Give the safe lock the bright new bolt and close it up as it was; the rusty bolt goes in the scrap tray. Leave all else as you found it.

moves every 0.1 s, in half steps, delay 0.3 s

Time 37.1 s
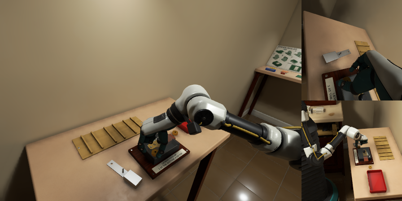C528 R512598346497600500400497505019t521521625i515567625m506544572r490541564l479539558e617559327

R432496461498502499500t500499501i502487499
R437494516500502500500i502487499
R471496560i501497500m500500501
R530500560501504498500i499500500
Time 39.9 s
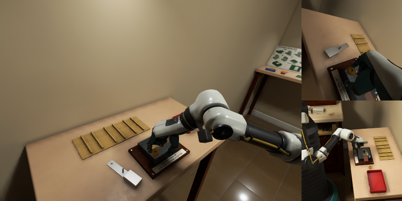C528 R514598339497600501402497521016t514527624i515572626m506543574r490540566l479539559e609574309

R573500523503504499500t491504500
R556498469i500501500
R512496429500502500500t496503500
R459496442t498501500
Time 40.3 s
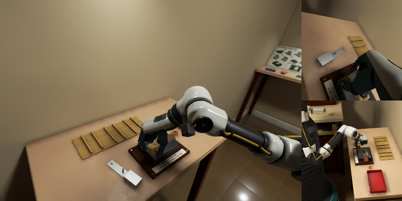C528 R513598347497600501403497524019t521521625i515567625m506543574r490540566l479539559e617564321

R425496473498502499500t499500500i502487499
R442496527501502498500i502487499
R482496565500502500500i500497500
R525498557500502500500
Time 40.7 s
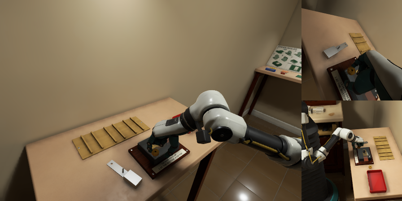C528 R514598339497600501403497525016t515526625i515572626m506543574r490540566l479539559e608575307

R540500526500504500500t490504499i499502500
R531500501t488511499
Rt495506499
Rt499501500
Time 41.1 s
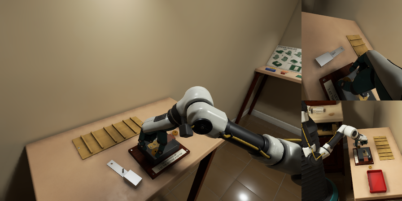C528 R512597347498600501404497527021t522518626i515567625m506543574r490540566l479539559e612568317

hold
hold
R518498495
R532498487
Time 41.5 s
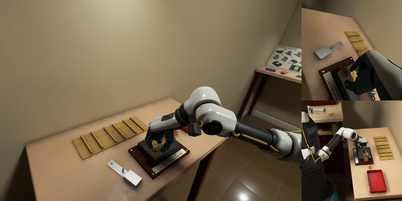C528 R515598346497600500404497528013t514527624i515568625m506543574r490540566l479539559e614568318

R522496459
R490496439
R449498453i502491499
R429498492i503483499
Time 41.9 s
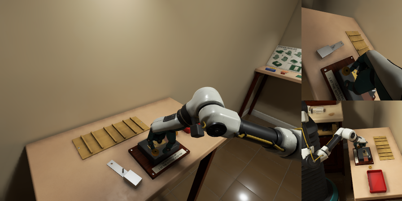C528 R518598345497600501404497528016t515526625i514572626m506543574r490540566l479539559e620564319

R451496542i501491499
R497498567i500499500
R548500548i499502500
R572500506t487505499
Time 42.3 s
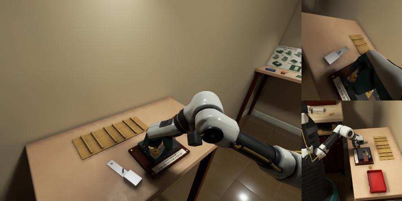C528 R509597340497600501404497528014t515526625i516566625m506543574r490540566l479539559e603576308

R545498456t489509498
R500496431t497502499
R447496449t500501500
R426498486t501499501i503485499
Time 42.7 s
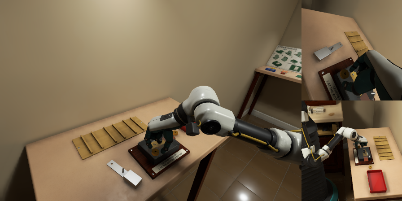C528 R518598346497600501404497528015t515525625i515568625m506543574r490540566l479539559e620564319

R449496538i502490499
R497498567i500498500
R551500547t498502499
R574500507t490504499i499502500
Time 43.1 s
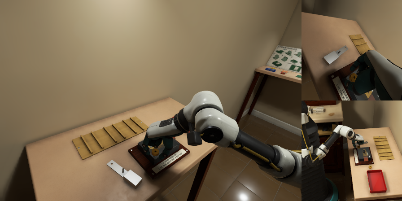C528 R509597340497600501404497528014t515526625i515567626m506543574r490540566l479539559e603576308

R547500457t489509499
R501496432t496502500
R448496447t498501500
R424496484i502485499
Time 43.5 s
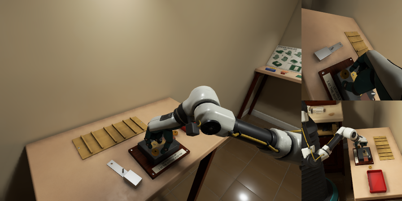C528 R518598346497600501404497529015t517525624i515568626m506543574r490540566l479539559e620564319

R449496538i502490499
R497498567t500499500i500497500
R552500548i500501500
R574500507t490505499
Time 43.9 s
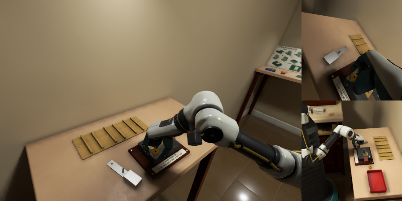C528 R509597340497600501404497528014t515527624i515568626m506543574r490540566l479539559e603576307

R546500451t494507499
R499496428t499502500
R447496449
R427498488i503485499
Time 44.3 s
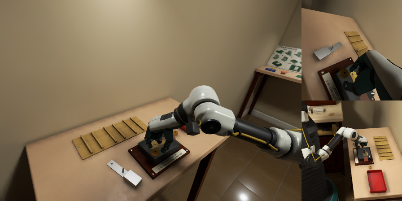C528 R518598346497600500404497528015t515525625i515568626m506543574r490540566l479539559e620564319

R450498541i501492499
R496500569i500498500
R549500549
R574500507t490503499
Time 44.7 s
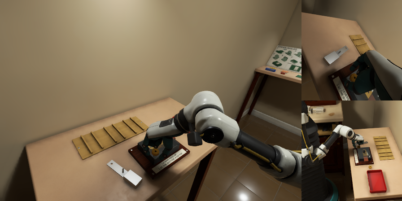C528 R509597340497600501404497528014t515526625i516568626m506543574r490540566l479539559e603576308

R547500454t488509498
R501498429t497502499
R448496447t499500500i501497499
R427498488i502485498
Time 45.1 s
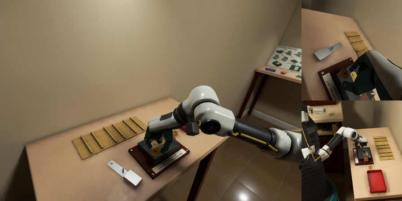C528 R518598346497600500404497528015t517525625i515567626m506543574r490540566l479539559e620564319

R450496541
R494498568i500499500
R532498549
R541500517t491504500
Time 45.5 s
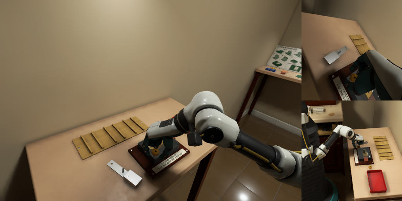C528 R509597340497600501404497528014t515526624i515567625m506543574r490540566l479539559e603576308

R521500483502498501500t489512499
R500498467t496504499
R489496469t498501500
Rt500499500
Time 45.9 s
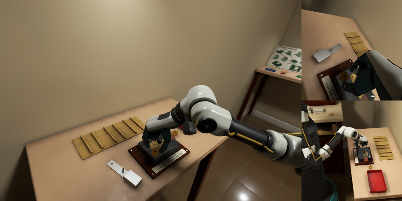C528 R514598347497600500404497528016t517524625i515567625m506543574r490540566l479539559e613568317

R498498496
hold
hold
hold
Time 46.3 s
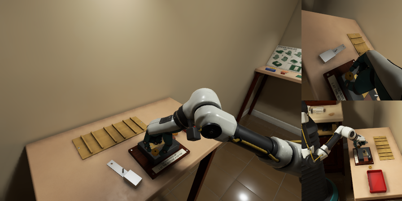C528 R513597343497600501404497528014t515526624i515567625m506543574r490540566l479539559e611571312

Rt500505500i500495500
hold
Rt500505500i500495500
Rt501503499
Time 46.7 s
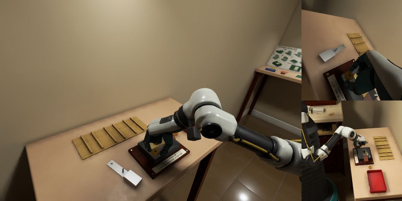C528 R514598343497600501404497528014t515526624i515567625m506543574r490540566l479539559e611571313

Rt501510497i501490497m500500498r500501498l500500499
Rt502516495i503484495m500500497r500500497l500500497
Rt502517495i503483494m500500497l501500497
R499498497t502518495i503483494m500500497r500500497
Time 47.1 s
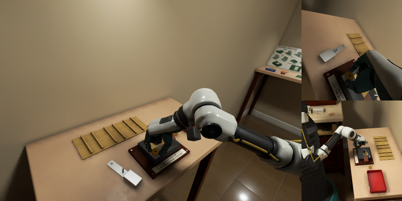C528 R513597343497600501404497528010t515529625i515565626m506543574r490540566l479539559e611571313

R501498498m500500497r500500497l501501498
R501496498m500500497l500500498
R500492500m500500497r500500497l500500498
R498490499m500500497l500500498
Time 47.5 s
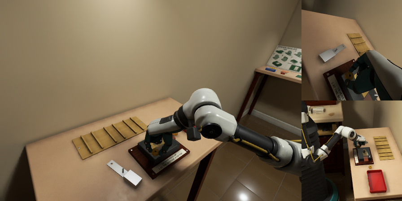C528 R513598343497600501404497528008t515530624i516563625m506544570r491540562l479539556e612571313

R498488499m500500497r499500497l500501498
R497482498
R492474497m500500497r500501498l500501498
R475466503500498500500
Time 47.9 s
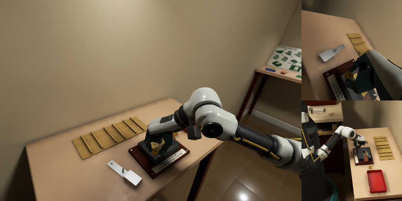C528 R514597343497600501404497528008t515530624i516564625m506544566r491540559l479540553e612570314

R452464507500496500500
R424472515500488500500m500501499r499501499l500501499
R403486518500478500500
R393510519500472500500
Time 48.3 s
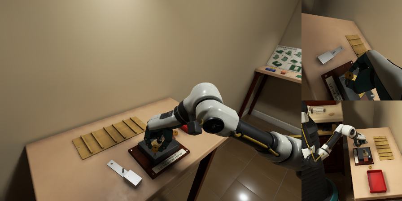C528 R511592344497600501404497527008t515530624i516564625m507544563r490541557l479541551e606571315

R398532518500474500500r500502499
R425558513500484500500
R450574508
R477572502
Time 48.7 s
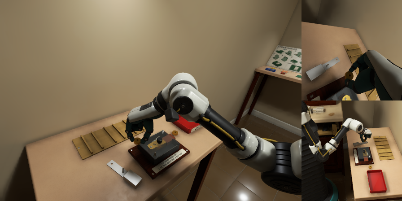C528 R493591347497600500401497513009t515530624i516564625m507545562r490541556l478542551e581575312

R493558500
R501538498
R503528499
R501512498502500501500
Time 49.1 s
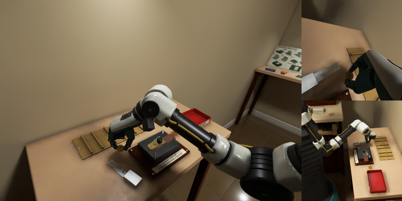C528 R483604349498600500400498508009t515530624i516564625m507545562r490543556l478542551e574576307

hold
hold
hold
hold
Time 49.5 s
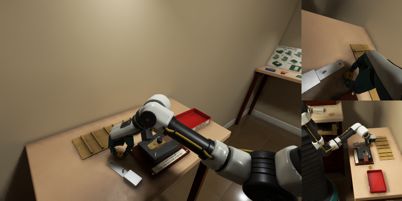C528 R484610349497600500400497508009t515530624i516564625m507545562r490543556l478542551e575577306

hold
R501496498
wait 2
R501496498t501509498i501491498
Rt500501500i500499500
Rt500498500i500502500
R501494498t500496500i500504500
R501482498t500492500i500508500m500499503r500499502l500499501
R501464498i500507500m500499506r500497503l501497503
R510440499i499504500r500498506l500499504
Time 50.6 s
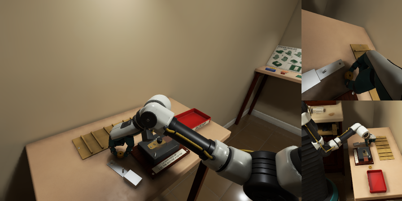C528 R484609349497600500400497508012t515528625i516566626m507545562r490543556l478542551e575577306

R522424502m500500506r500499504l500499503
R538430508500510500500m500500506l501499506
R546448510500520500500r500500502
R545468508500532500500r500500502
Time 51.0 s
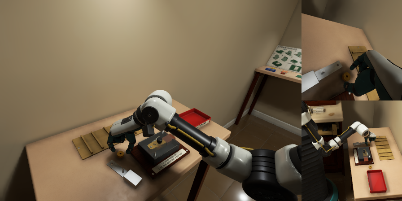C528 R485602349497600501400497508022t515521625i515573626m507543568r490540560l478540554e576575310

R541480507500538500500m500500501r500500502
R541488507498540499500t500501500m500500501r500500502
R545492508500540500500r500500502
R553494510500542500500r500500502
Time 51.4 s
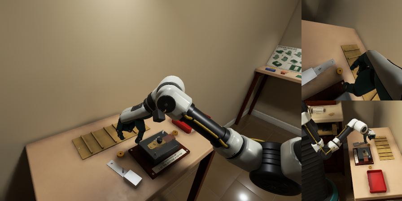C528 R493593352497600501403497523022t515521625i515573626m507543573r490541563l479539559e585575312

R556496513501542498500
R553496513501540498500
R548498510500540500500
R541500507500540500500
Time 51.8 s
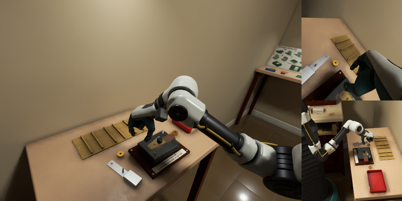C528 R502592354497600501413496549021t515522625i515573626m507543574r490540565l479539559e594575311

R533502507501538498500
R536510507499528497500
R542520508
R533526507500504500500
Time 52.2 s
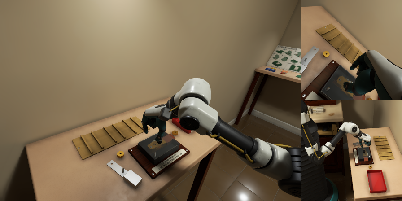C528 R512592356497600502429496571021t515522625i515573626m507543574r490540566l479539559e599576309

R515526503
R501518498
hold
hold
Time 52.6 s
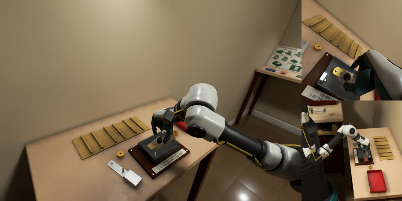C528 R519596358498600502436497577021t515522625i515573626m507543574r490540566l479539559e607574310

hold
hold
Rt500513500i501486500
hold
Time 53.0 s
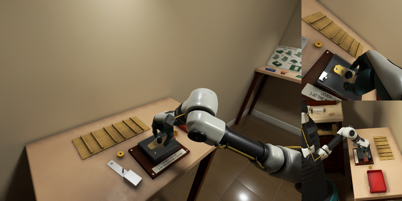C528 R518598358498600502436497577021t515522625i515573626m507543574r490540566l479539559e607574309

Rt500505499i500493499
Rt501505498i501494498m500500499r500500499l500501499
Rt501508497i501491496m500500497r500500497l500500497
hold
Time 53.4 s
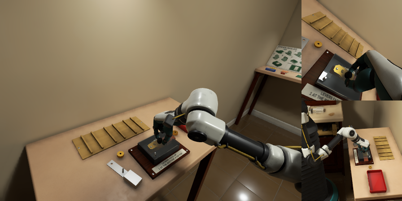C528 R519598358498600502436497577007t515531625i515563626m507543574r490540566l479539559e607574310

R497498498i501491497m500500497r500500497l501500497
R495498497m500500497r500500497l501501497
R494492498i501492498m500500497
R497480498m500500497r500500497l500500498
